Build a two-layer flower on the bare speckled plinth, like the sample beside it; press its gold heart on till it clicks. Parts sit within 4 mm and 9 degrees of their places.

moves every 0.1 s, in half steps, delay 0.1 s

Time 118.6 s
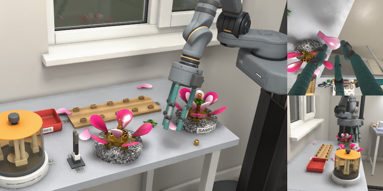C528 R533654500474590464596521483045e571540552

R470454492481530509500
R460458497481530511500
R452464501481530511500
R446468502481530511500
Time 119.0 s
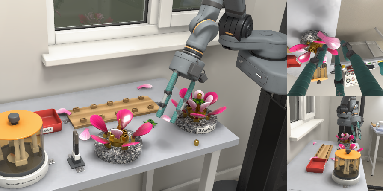C528 R524645500459582460588524458045e574535553

R441472506481530511500
R439476508481530511500
R437478510479528511500
R437482512477528511500
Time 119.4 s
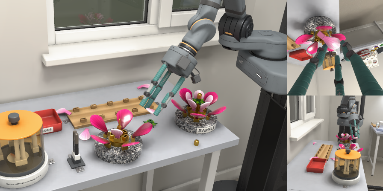C528 R510640501444572459574522437045e572536554

R439486512477528511500
R439490514477528511500
R441494512479526511500
R441500512477528511500
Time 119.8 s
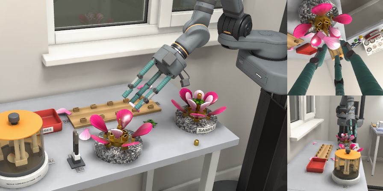C528 R499638504432562460560516422045e567540552

R445506510477528511500
R451512509479528511500
R458516505479528511500
R466520500481530511500
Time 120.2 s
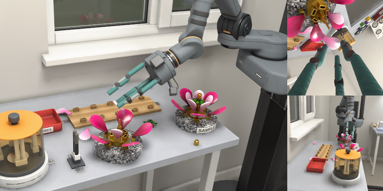C528 R488640506420550466541505409045e561548546

R472524496481530511500
R483528491481530511500
R491530489479530511500
R499528486479530509500
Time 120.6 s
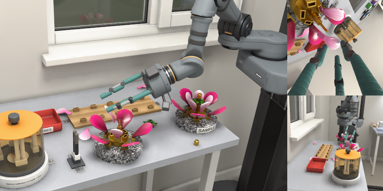C528 R483646505410539479520493402045e559561533

R503524486480526507500
R505524490486516505500
R502522496494506502500
R500514500
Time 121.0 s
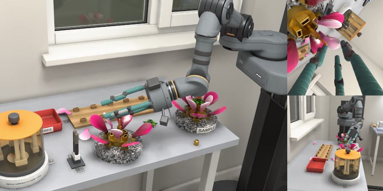C528 R483651503407534487508484402045e560569524

hold
hold
hold
R502504500502502500500
R502506498502504500500
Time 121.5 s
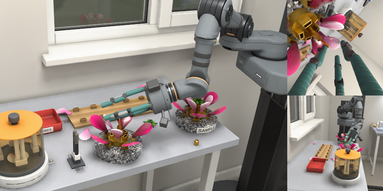C528 R483652503407534487507484402045e560570524

R500506498502504500500
R500506498
R500506500
R500506500
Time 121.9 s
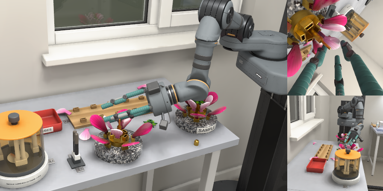C528 R484653503407534490506485401045e561571522

R500504500
hold
hold
R500506500
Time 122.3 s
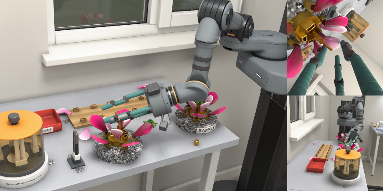C528 R484654503407534489506485401045e561572522

R500512500500500498500
R500512500
R500508500500500498510
R500504500
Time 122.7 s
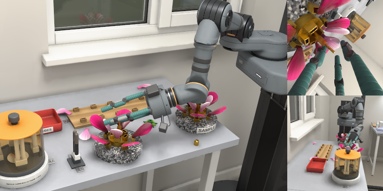C528 R483656503407535489505485401045e560573522

hold
hold
R502500500
R516494503
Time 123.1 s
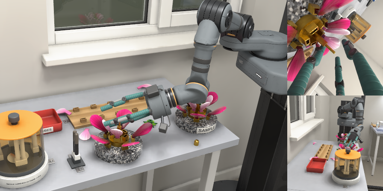C528 R484656503407536489505485401055e560573522

R528484504
R528462502
R520440501
R508424503500502500500
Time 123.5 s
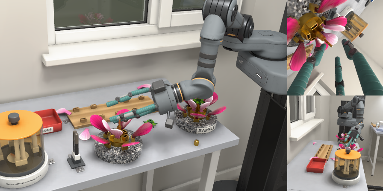C528 R489646503407536489506485401055e565565523

R496418502
R492422501
R492436499
R494462500
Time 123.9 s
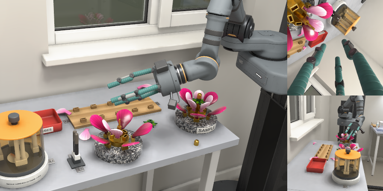C528 R488631503407536490505485401055e568552530

hold
hold
hold
hold
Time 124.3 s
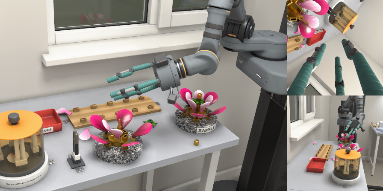C528 R488631504407536490505485401055e569551531

R500500498
R500504494496498498500
R499508486492496493500
R497512482487492491500
R500514476483488487500
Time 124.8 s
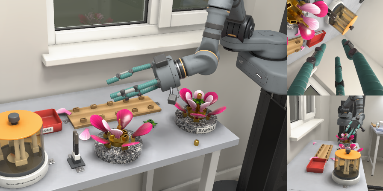C528 R487632501409538485507479402055e568551532

R504518470481486483500e491496538
R508518466481484479500e493498548
R514518467482482475500e493496552
R522518467482478473500e491492551
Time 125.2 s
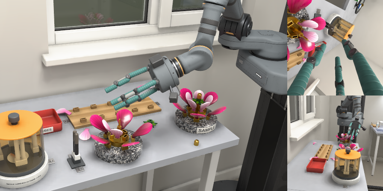C528 R489636495416547472512466407055e566550541

R532518470484476471500e494492560
R542516479486476469500e498494566
R548516495492476467500e501490570
R555516512498476466500e503490572
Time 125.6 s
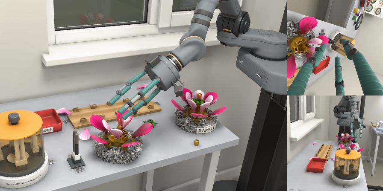C528 R496640489433559454518453414055e566549553

R558516528506478466500e509494575
R559516550512482469500e515494575
R557514572518486473500e519496573
R550512594526490476500e523494570
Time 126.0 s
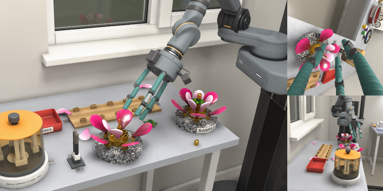C528 R509644500458576451519455413055e568547568

R541510611531496480500
R532506628535504482500
R523504642539512485500
R518500656541522489500
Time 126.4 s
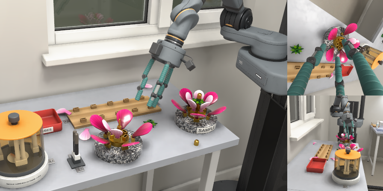C528 R516645523467589469514472405055e572541579

R515494661541530493500
R513488661540536495500
R512482653540538499500
R513474641536540502500
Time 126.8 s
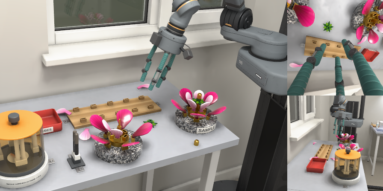C528 R520643556469595502492499400055e577536586

R513468629532540504500
R514464615530536506500
R514464597526532508500
R513466577521528509500
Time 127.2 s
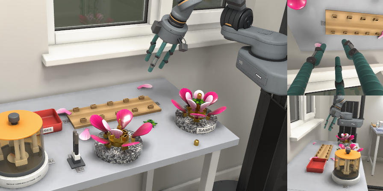C528 R523635585470590533463521410055e580534591

R512470563518524507500
R509476545514518507500
R506486530510512505500
R503494514506506502500
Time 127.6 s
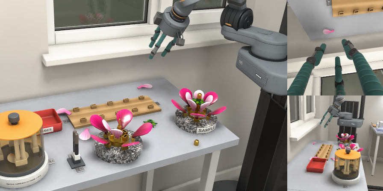C528 R525630595471585544450526417055e582533592

R502498504e557602520
Re561606520
hold
R521508489498500500500
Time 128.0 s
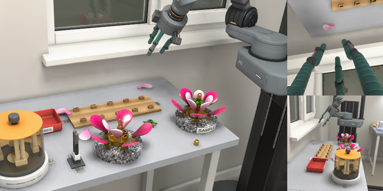C528 R523629598471583547448528419055e586542595

R521506487498500500475
R524496498e524486508
R533506518e523470516
R542536537e517476517
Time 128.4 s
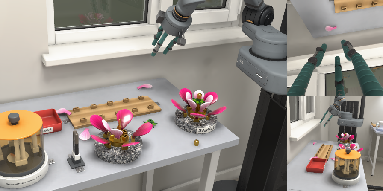C528 R529630597471584546448527419038e592543596

R537566549e501488514
R519584551e483502509
R499590550e462516501
R487592549498500500500e448528499
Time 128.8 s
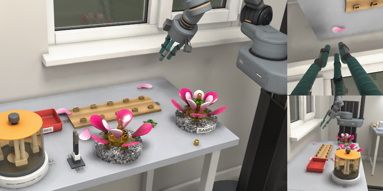C528 R534644607471584546448527419030e589543597

R475590546e442538500
R467588544e442548504
R461582540
R460570533498498500500
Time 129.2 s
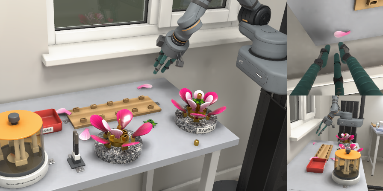C528 R528666617472584546448527419030e576554598

R464554524
R473536514
R482520507500500502500
R490508501
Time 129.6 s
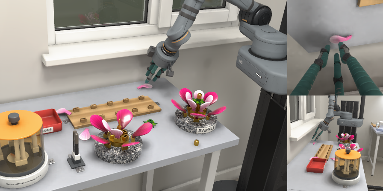C528 R522675621472585545449526418030e570562599

hold
hold
hold
R493506510
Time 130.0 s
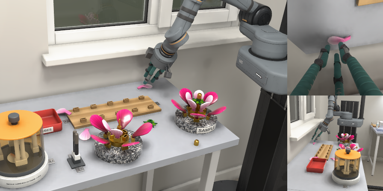C528 R522675621471585545448526418030e569562599

R487514517
R483518521502500502500
R483516519
R489516517
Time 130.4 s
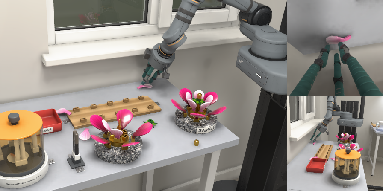C528 R518678624470584546448526418029e567565601

R493516514
R500512496
R506504476
R509500460
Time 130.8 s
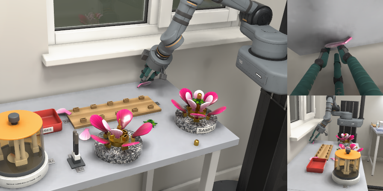C528 R517680625471584546448526419029e567567601

R509500455
R509500455
R509500455
R509500455
